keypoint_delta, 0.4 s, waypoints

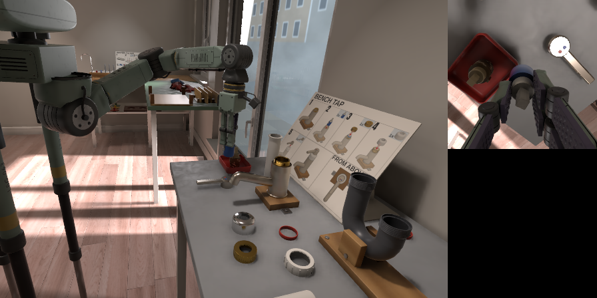R 37 273 787, -1 100 -1, -50 -1 -87, 23. Base. Camera 402, 2 37 93, 100 -7 0

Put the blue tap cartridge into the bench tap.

R605436396494500480509501523 B500500500
